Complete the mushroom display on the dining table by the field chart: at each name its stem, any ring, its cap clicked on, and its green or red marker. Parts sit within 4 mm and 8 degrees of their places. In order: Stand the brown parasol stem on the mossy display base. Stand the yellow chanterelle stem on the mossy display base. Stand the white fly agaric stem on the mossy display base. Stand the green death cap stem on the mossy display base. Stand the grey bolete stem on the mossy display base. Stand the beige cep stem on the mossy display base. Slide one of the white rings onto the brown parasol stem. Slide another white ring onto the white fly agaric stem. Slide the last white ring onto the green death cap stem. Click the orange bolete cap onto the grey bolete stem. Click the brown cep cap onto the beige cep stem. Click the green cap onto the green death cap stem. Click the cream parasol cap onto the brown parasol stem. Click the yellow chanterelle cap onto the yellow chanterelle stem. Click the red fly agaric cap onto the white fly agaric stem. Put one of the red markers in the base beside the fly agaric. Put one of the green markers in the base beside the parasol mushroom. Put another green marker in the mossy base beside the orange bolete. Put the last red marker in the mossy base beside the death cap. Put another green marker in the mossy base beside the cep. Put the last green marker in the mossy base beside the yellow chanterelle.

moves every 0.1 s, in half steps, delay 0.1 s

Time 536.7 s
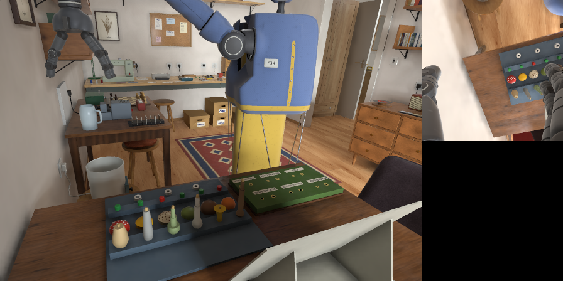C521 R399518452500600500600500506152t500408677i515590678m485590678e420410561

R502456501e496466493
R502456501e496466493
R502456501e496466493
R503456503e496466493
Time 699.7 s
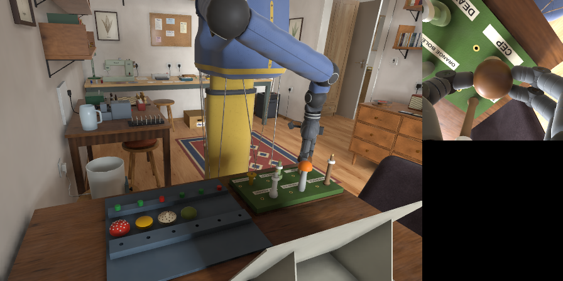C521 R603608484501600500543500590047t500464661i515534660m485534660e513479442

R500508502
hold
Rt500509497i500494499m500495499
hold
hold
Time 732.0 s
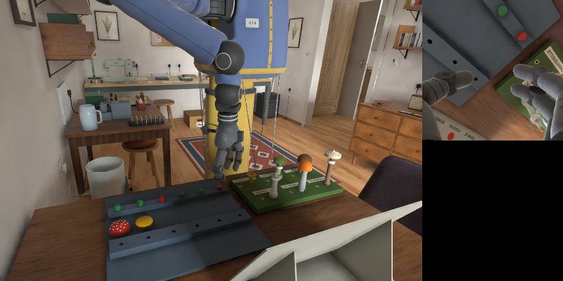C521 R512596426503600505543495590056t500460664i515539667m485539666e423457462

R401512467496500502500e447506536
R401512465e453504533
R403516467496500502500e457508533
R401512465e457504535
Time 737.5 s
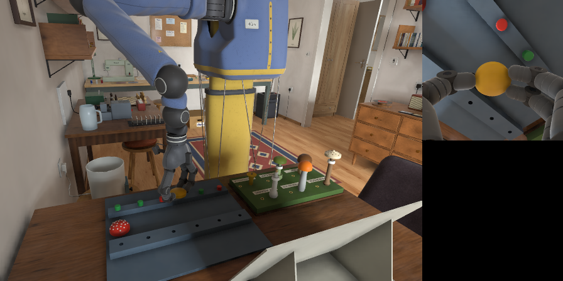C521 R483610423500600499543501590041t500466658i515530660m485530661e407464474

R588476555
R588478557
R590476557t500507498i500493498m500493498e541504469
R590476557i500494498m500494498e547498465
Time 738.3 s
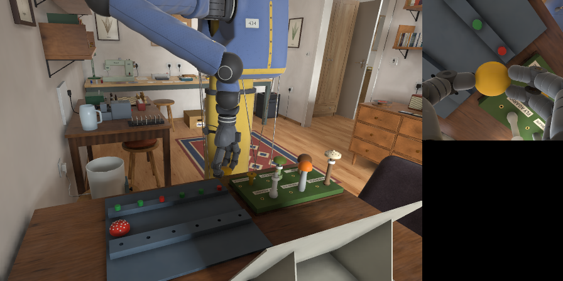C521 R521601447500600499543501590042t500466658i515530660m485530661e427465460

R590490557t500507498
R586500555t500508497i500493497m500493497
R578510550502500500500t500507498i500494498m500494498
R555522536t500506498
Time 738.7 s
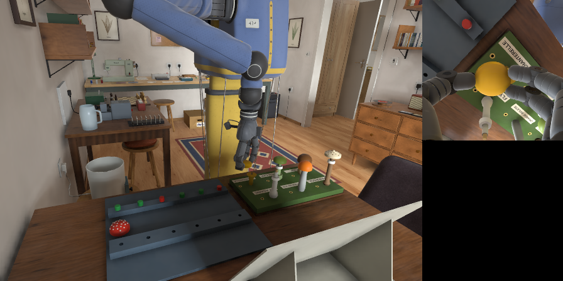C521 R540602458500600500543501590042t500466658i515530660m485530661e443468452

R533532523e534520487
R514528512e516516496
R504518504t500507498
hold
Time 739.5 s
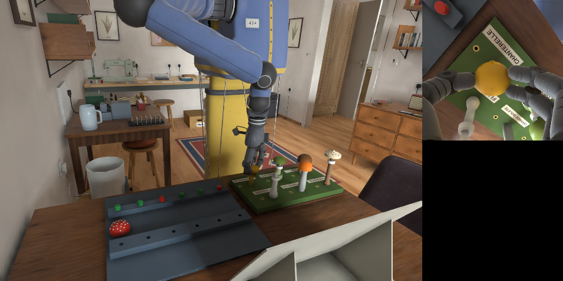C521 R544608460501600501543499590042t500466658i515530660m485530661e448472450

R502506504508500496500
R502508502504500496500
R500508500
R500506502
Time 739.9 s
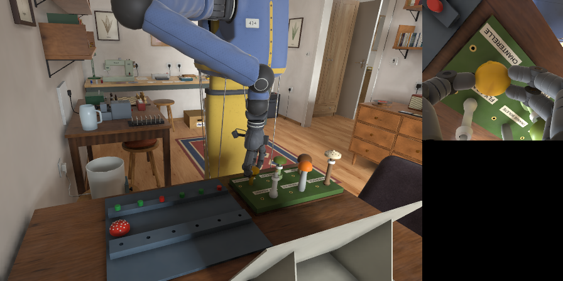C521 R544611461503600504543495590042t500466658i515530660m485530661e447474451

R500506502
R502506502
R502506504
R500506504
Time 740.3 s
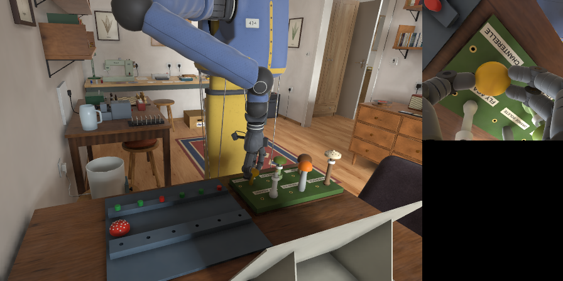C521 R545613461503600504543495590042t500466658i515530660m485530661e447475451

R500506502
R500506502
R500506502i500493497m500493497
R500506502t500508498i500492497m500492497
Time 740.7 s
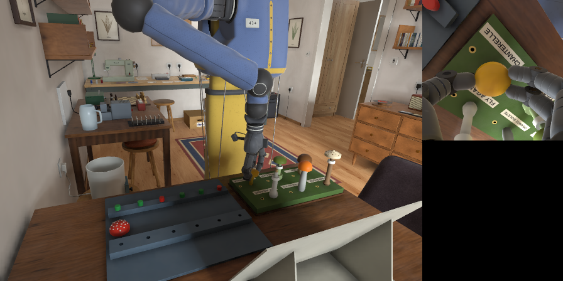C521 R544614461503600504543495590041t500466658i515530660m485530660e447475451

Rt500509498
hold
hold
R500498502
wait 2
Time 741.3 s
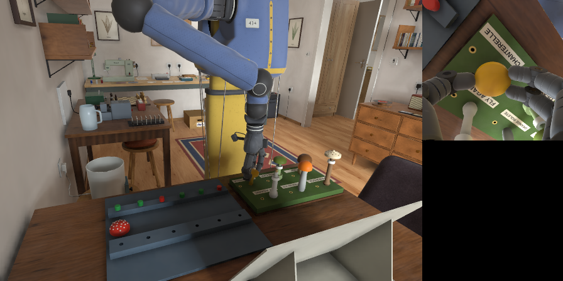C521 R544613461503600504543495590041t500466658i515530660m485529660e447475451

hold
R500498502
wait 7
Rt500507498i500493498m500493498
R502500502t500503499i500497499m500497499
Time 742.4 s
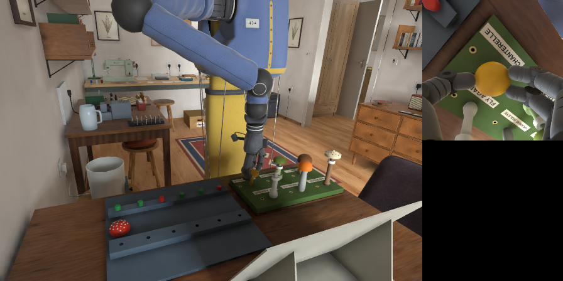C521 R544613461503600504543495590042t500466658i515530660m485529660e447475451

R502504504t500499500i500501500m500501500
Rt500498500i500502500m500502500
Rt500497501i500503500m500503500
Rt500496503i500504501m500504500
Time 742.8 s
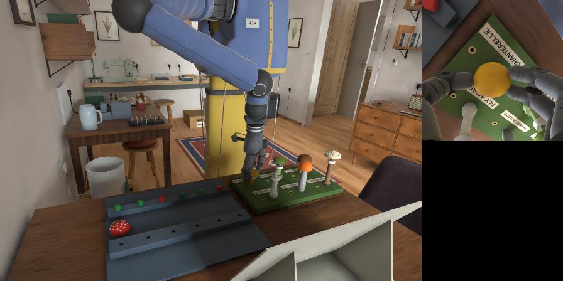C521 R544614461503600504543495590046t500463658i515532660m485532660e447476451

Rt500495507i500507506m500507506
Rt500498504
hold
hold
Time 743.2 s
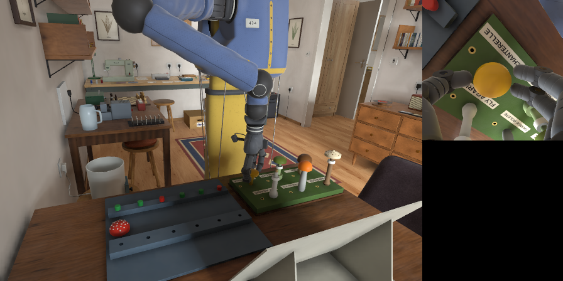C521 R544614461503600504543495590057t500460664i515539666m485539666e447476451

Rt500501500
hold
hold
R500486502t500499501
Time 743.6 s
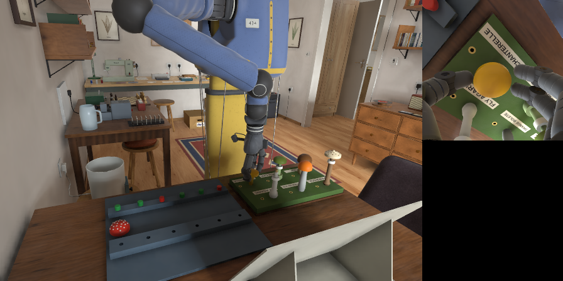C521 R544614461503600504543495590056t500461664i515539666m485539666e447476451

R500472502
R494456498
R482448491500500502500
R455450475
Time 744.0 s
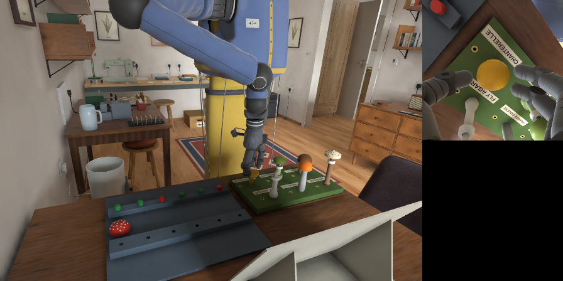C521 R542606460503600504543495590057t500460665i515539666m485539666e443471452

R433460462e429466530
R415474453e421472538
R408486447498500500500e423478542
R406496447e427486544
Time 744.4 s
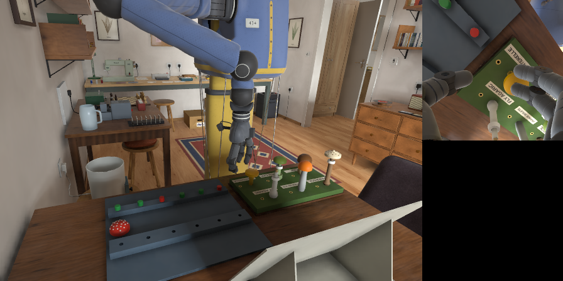C521 R525601450503600504543495590057t500460665i515539666m485539666e427465460

R408498447498500502500e433486542
R408502449
R406504447498500502500
R406504447496500502500
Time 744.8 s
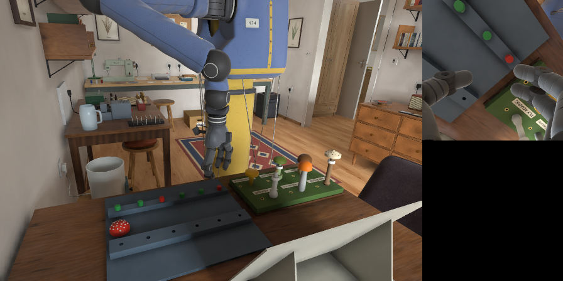C521 R504601437502600503543496590057t500460665i515539666m485539666e414463469

R408504447e459494533
R406504447e463492531
R406502447498500502500e465496531
R406502447e469498529
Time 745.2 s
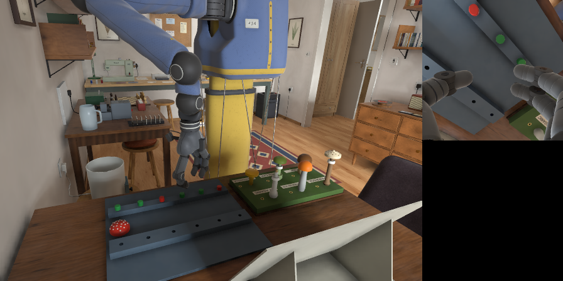C521 R483603425501600503543497590057t500460665i515539666m485539666e405461477

R406504447496500502500e475498525
R406504447
R406506447
R408510447498500502500
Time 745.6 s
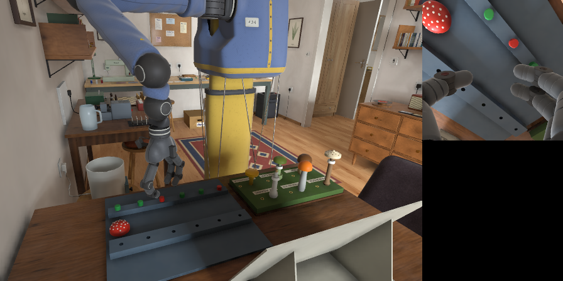C521 R463604413501600502543498590057t500460665i515539666m485539666e400461482

R406512447496500502500
R410520451496500502500e500506500
R415528453e510512490
R437532462e516518486
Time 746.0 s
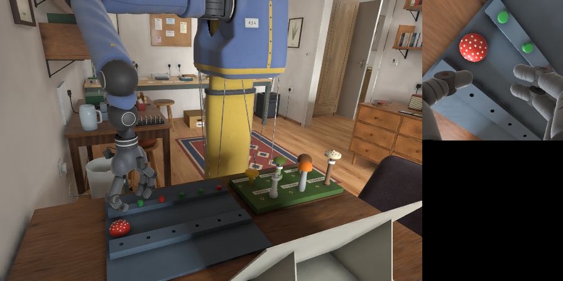C521 R443610402500600501543499590057t500460665i515539666m485539666e399463482

R457534477e518518483
R478530491e516514488
R492520496496500502500
R500508502
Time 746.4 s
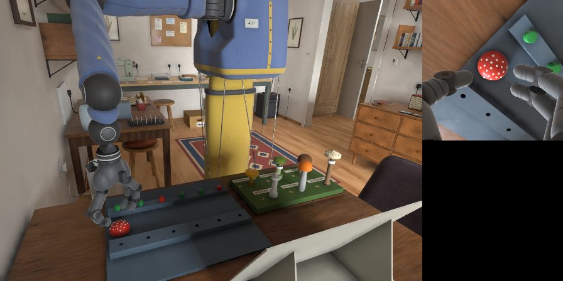C521 R436617398500600500543500590057t500460665i515539666m485539666e401465480

hold
hold
R502508504
R502522506
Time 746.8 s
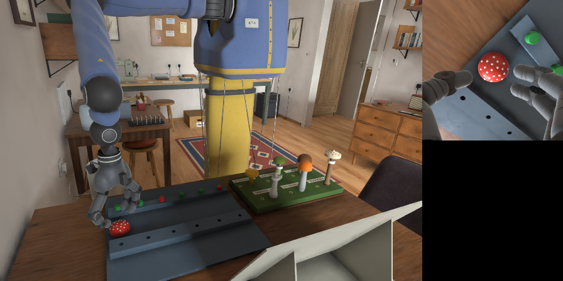C521 R436618398500600500543500590057t500460665i515539666m485539666e401466480

R502532506
R500536504
R500530504500500500500
R502516504
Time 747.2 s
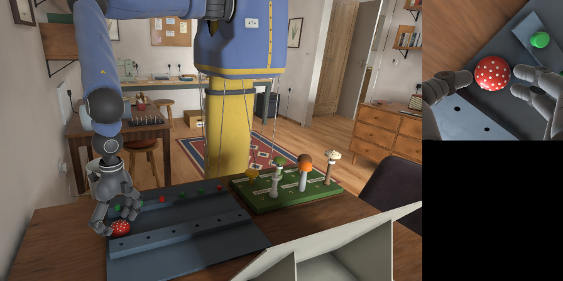C521 R436626399500600500543500590057t500460665i515539666m485539666e404469478

R502504502
R502498502
hold
hold
R500500502t500503497i500495494m500496494
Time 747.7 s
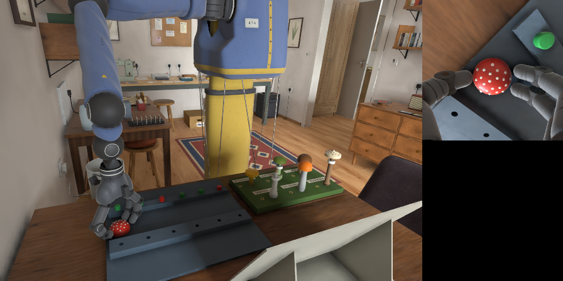C521 R437627399500600500543500590057t500460665i515539666m485539666e404470478

R500502500t500506494i500494494m500495494
R500502502m500495495
R500502502i500496499m500495499
Rt500497504i500501500m500500499
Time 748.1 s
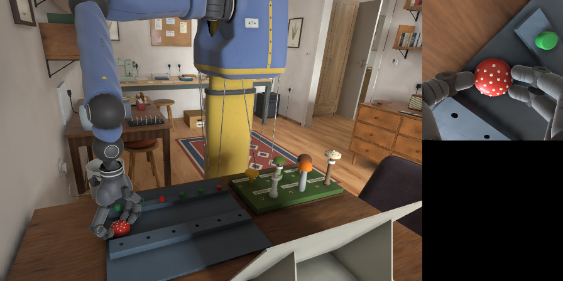C521 R437628399500600500543500590047t500464660i515534660m485534660e405470477

R502500502t500500503i500498499m500498499
Rt500505501i500496498m500496498
Rt500507499
R500500504t500507498i500494499m500494499
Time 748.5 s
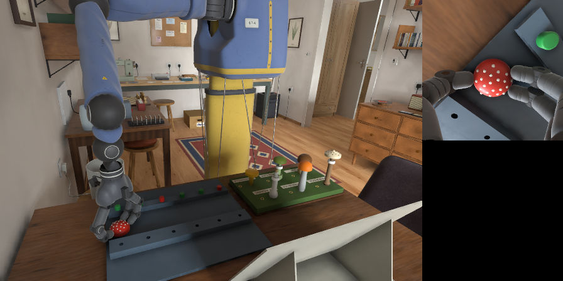C521 R437628398499600500543500590048t500463662i515533660m485533660e405471477

R500498504t500508496
R500488504t500509496i500493498m500493498
R504474504m500493498
R518456507
R536442515
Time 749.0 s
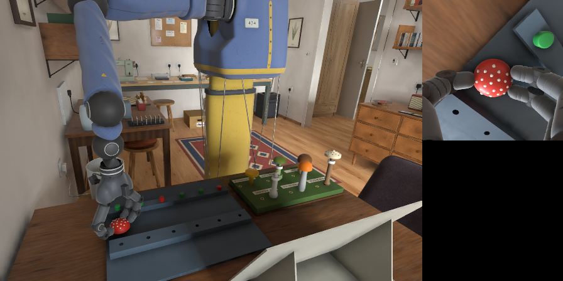C521 R438624399500600500543500590047t500464661i515534661m485534660e403468479

R563440524e498476500
R581444532
R593452533
R597460535
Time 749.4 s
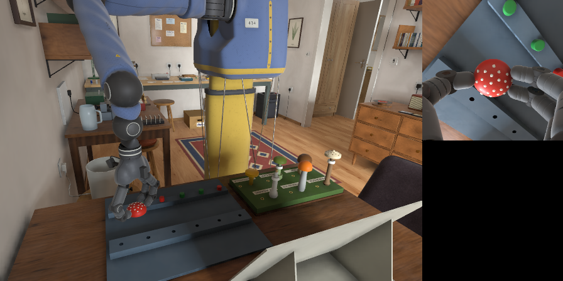C521 R454612405499600499543501590047t500464661i515534661m485534660e402464479

R601464535e523494477
R601466535e529492473
R601466537e531494471
R601470537e535500469
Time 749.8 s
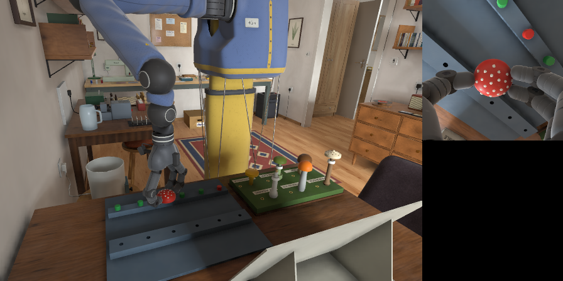C521 R475605412499600499543501590047t500464661i515534661m485534660e407462475

R601470537e539502467
R601468535e543496465
R599470535e545498465
R599470537e547500465
